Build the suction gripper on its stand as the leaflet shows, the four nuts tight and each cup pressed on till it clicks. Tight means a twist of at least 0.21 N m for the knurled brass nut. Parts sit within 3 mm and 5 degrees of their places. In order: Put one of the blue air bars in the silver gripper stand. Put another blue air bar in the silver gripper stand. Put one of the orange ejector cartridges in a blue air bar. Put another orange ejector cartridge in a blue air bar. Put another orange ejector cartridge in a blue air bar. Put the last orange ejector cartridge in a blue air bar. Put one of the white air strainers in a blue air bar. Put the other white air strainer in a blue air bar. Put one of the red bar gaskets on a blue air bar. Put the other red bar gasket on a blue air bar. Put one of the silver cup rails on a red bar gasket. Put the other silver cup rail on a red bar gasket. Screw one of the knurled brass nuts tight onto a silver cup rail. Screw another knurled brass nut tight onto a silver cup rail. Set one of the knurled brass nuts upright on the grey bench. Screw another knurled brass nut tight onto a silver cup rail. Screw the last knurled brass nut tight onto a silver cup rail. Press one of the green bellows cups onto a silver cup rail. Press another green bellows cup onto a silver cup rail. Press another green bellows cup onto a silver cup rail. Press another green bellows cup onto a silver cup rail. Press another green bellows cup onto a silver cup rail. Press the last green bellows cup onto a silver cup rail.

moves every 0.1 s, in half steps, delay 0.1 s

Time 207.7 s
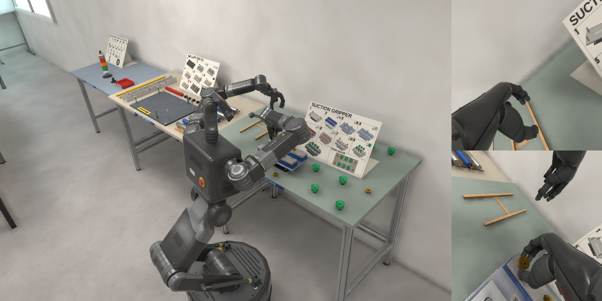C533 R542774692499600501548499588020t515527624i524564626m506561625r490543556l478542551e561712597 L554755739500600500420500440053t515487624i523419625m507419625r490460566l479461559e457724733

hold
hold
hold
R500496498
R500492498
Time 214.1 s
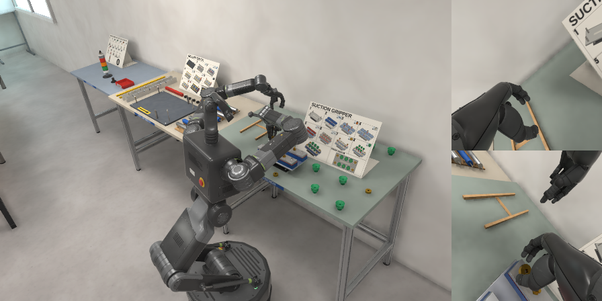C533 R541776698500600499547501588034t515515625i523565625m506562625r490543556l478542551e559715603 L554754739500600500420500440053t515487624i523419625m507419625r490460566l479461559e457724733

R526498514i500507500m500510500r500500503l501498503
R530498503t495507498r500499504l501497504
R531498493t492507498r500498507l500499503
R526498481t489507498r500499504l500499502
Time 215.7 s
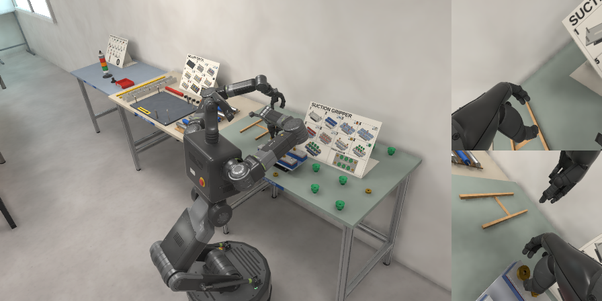C533 R543777698500600499548501588045t496513622i523573625m506573625r490540566l479539559e559715603 L555755739500600500420500441053t515487624i523419625m507419625r490460566l479461559e457724733

R514496517t521515502
R515498513t524520501
R516498506t524526500
R512498499t524530498
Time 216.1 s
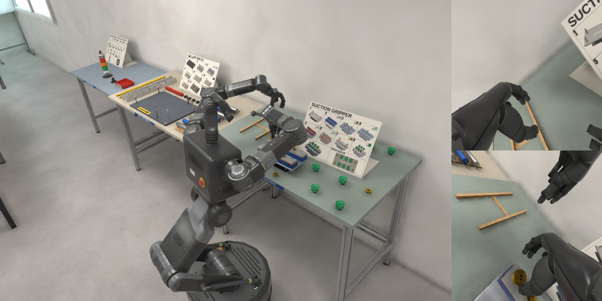C533 R546776700500600499547501588054t504503623i523573625m506573625r490540566l479539559e559717604 L554754738500600500420500441053t515487624i523419625m507419625r490460566l479461559e457724733

R504498491t523533497
R490498484t521525495
R482500476t514509497e504488489
R480498476t505497501
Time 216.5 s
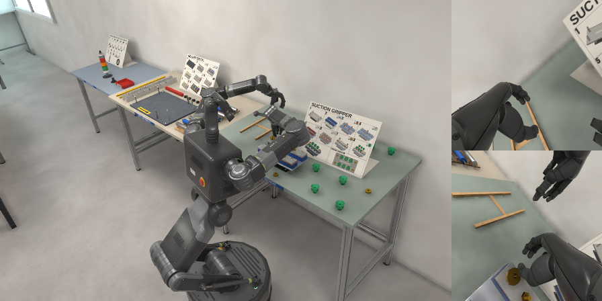C533 R548776699500600500547501588019t525539620i523573625m506573625r490540566l479539559e561717601 L554755739500600500420500440053t515487624i523419625m507419625r490460566l479461559e457724733

R479498480t502489504
R481502488t500481506
R483504496t495476507
R484504504t492472507
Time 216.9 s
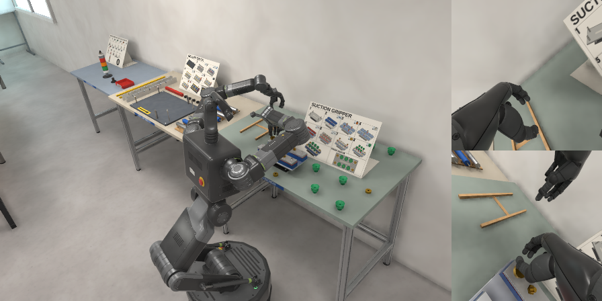C533 R544776696500600500548500588014t533543618i523573625m506573625r490540566l479539559e561715600 L554755739500600500420500440053t515487624i523419625m507419625r490460566l479461559e457724733

R491502513t489477504
R498498519t491485502
R505498519t489500500
R512498516t492507499
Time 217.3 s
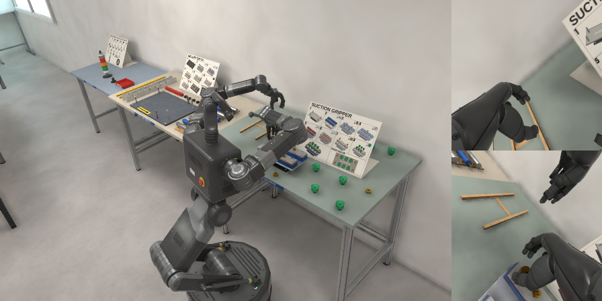C533 R542777699500600500548500588044t523513625i523573625m506573625r490540566l479539559e559716603 L554755739500600500420500440053t515487624i523419625m507419625r490460566l479461559e457724733

R519498510t493511499
R525498502t492512499
R531498493t489511499
R528498481t488510498
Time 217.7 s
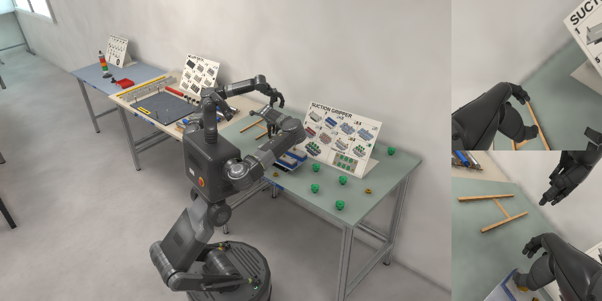C533 R543777702499600500548501588041t523517625i523573625m506573625r490540566l479539559e559717605 L554755739501600500420500440053t515487624i523419625m507419625r490460566l479461559e457724733

R525498474
R521498466t483507498e513492476
R516498463t480503499e509486479
R509498467t478498500
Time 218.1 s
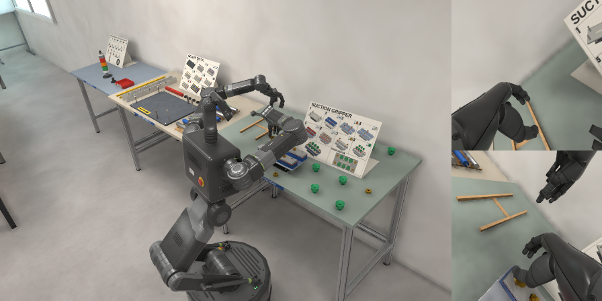C533 R544777700499600500548500588030t530527623i523573625m506573625r490540566l479539559e560717602 L553755739500600500420500440053t515487624i523419625m507419625r490460566l479461559e457724733

R505498470t475492501
Rt472487501
Rt472483502
R517502484t471483501
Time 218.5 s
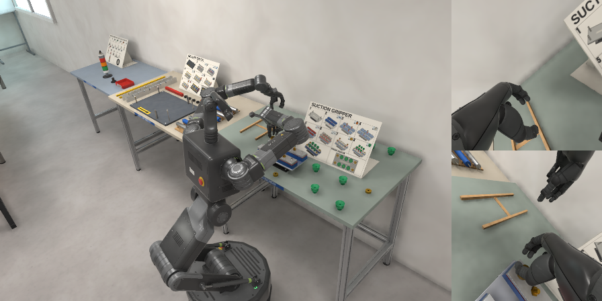C533 R542776697499600501548500588025t528533622i523573625m506573625r490540566l479539559e561715600 L554755739500600500420500440053t515487624i523419625m507419625r490460566l479461559e458724733

Rt470490498
Rt494500499
Rt511503501
R484496504t516505502
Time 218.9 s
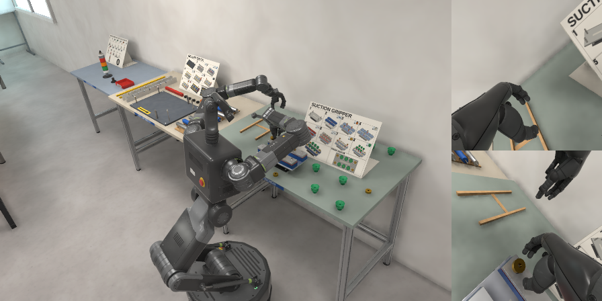C533 R546777695499600500548500588042t498516622i523573625m506573625r490540566l479539559e562715599 L555755738500600500420500441053t515487624i523419625m507419625r490460566l479461559e458724732

R481496505t513504501
R484498510t508504500
R490498517t506506500
R497498521t505508500
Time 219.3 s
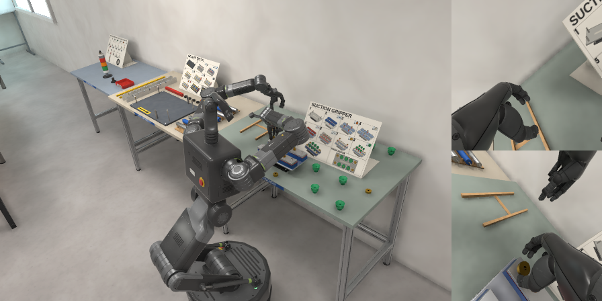C533 R542777696500600500548500588043t512515624i523573625m506573625r490540566l479539559e560715602 L554754739500600500420500440053t515487624i523419625m507419625r490460566l479461559e457724733

R506498523t504511500
R515498521t502513499
R524498515t499515499
R530498503t496513498
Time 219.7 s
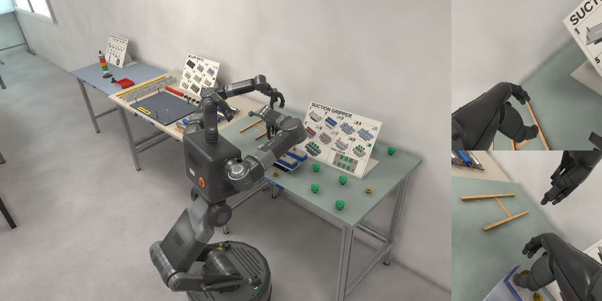C533 R542777701500600499547501588042t521515625i523573625m506573625r490540566l479539559e558716605 L554755739500600500420500440053t515487624i523419625m507419625r490460566l479461559e457724733

R527498492t493509498
R522498480t492504499
R512500472t491498500
R503500468t492493501
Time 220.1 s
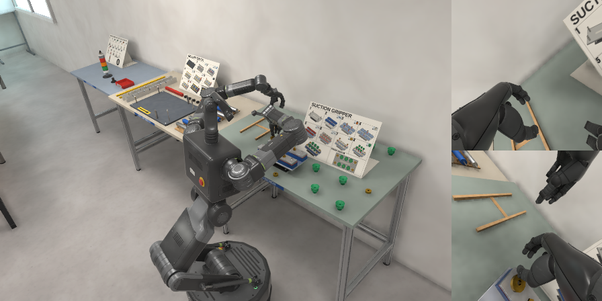C533 R547777701500600500548500588025t519533622i523573625m506573625r490540566l479539559e560717604 L554755739500600500420500440053t515487624i523419625m507419625r490460566l479461559e457724733

R493500469t493488502e506488484
R483500473t497484503
R475500481500500500500t500483503
R474500494t504485502
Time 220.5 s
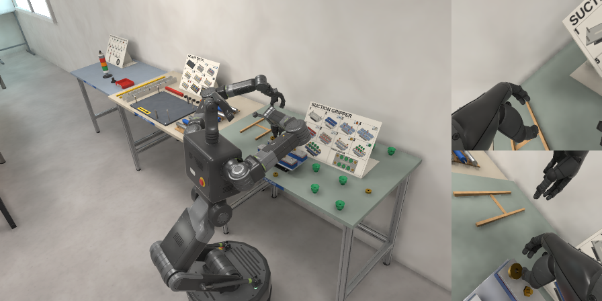C533 R547777696500600500548500588029t509529623i523573625m506573625r490540566l479539559e561715600 L554755739500600500420500441053t515487624i523419625m507419625r490460566l479461559e457724733

R476500504t506490501
R480500513t508495501
R488498517t506500500
R496498519t505504500
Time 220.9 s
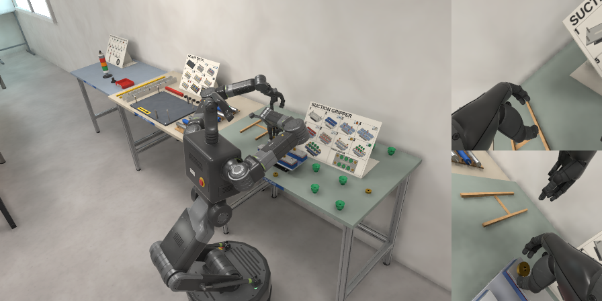C533 R542777697500600500548500588046t512512625i523573625m506573625r490540566l479539559e560715602 L554755739500600500420500440053t515487624i523419625m507419625r490460566l479461559e457724733

R507498519t503507500
R514498515t502510500
R521498511t500513500
R526498504t497515499
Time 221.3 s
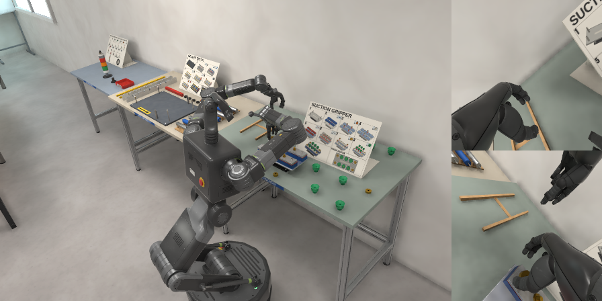C533 R542777701500600500548500588048t520510625i523573625m506573625r490540566l479539559e559716605 L554755739500600500420500440053t515487624i523419625m507419625r490460566l479461559e457724733

R530498495t493515499
R524498482t491510498
R520498471
R508500465t487498500
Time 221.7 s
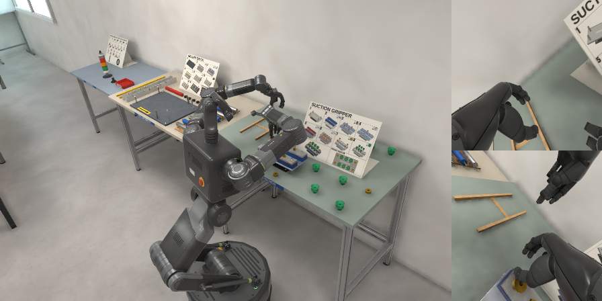C533 R546777702500600500548500588029t524528624i523573625m506573625r490540566l479539559e560717604 L554755739500600500420500440053t515487624i523419625m507419625r490460566l479461559e457724733

R494502466t490492501
R483502473t493487502e502488491
R477502483t498485502e498490499
R474500494t501486502
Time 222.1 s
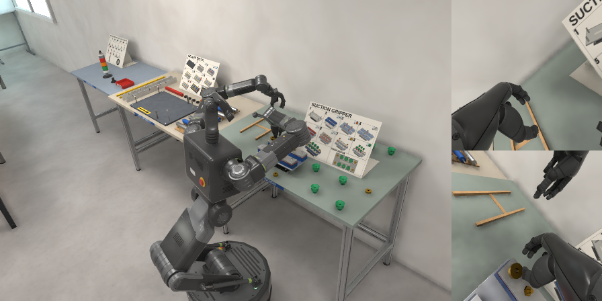C533 R547777696500600500548500588027t509531622i523573625m506573625r490540566l479539559e562716600 L555755738500600500420500441053t515487624i523419625m507419625r490460566l479461559e457724733

R474500502t505489502
R478498511t508493502
R482498512500494500500t510497502
R473496500500466500500t510502501
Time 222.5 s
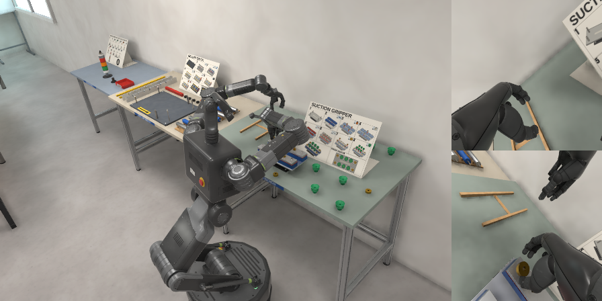C533 R543777696500600500548500588044t507514624i523573625m506573625r490540566l479539559e560715602 L554755739500600500420500440053t515487624i523419625m507419625r490460566l479461559e457724733

R465494484500436500500t508506500
R477494473500420502500t503507499
R495492470500416502500t499505499
R509492475500416502500t498504500
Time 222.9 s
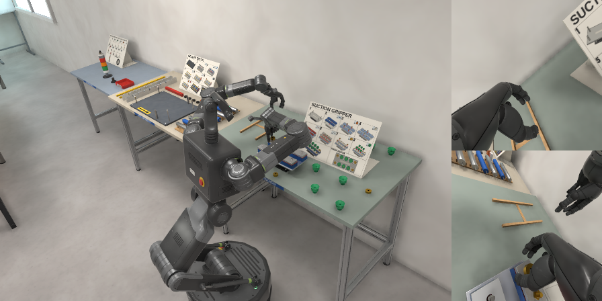C533 R537777695500600499512501599041t517517625i523573625m506573625r490540566l479539559e564719598 L554755739500600500420500440053t515487624i523419625m507419625r490460566l479461559e457724733

R513494485500416500500t498502500
R514498490500416500500
R513500495500414500500
R510502500500408502500
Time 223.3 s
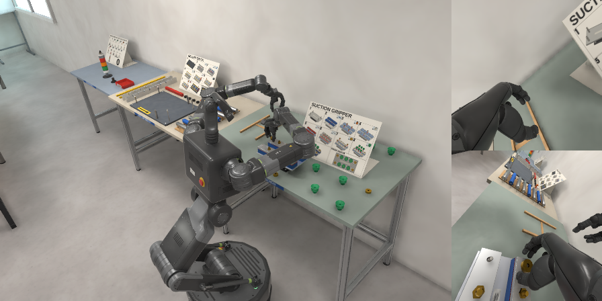C533 R540776692501600499454501589037t515520624i523573625m506573625r490540566l479539559e568732596 L554755739500600500420500440053t515487624i523419625m507419625r490460566l479461559e457724733

R507502502500400502500e452526581
R504504501500402500500e437492591
R502502500502414500500
R500500498502444500500
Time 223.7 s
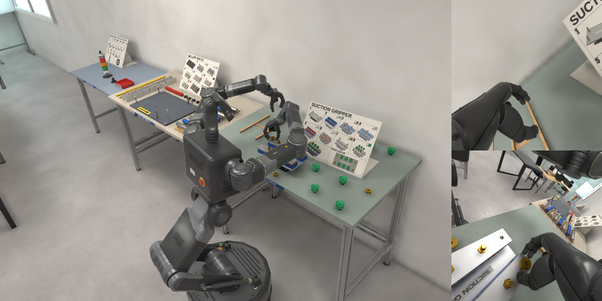C533 R541777692500600499409500541037t515521624i523573625m506573625r490540566l479539559e559737610 L554755739500600500420500440053t515487624i523419625m507419625r490460566l479461559e457724733

R499500496500472498500
hold
R501498496500498498500
hold
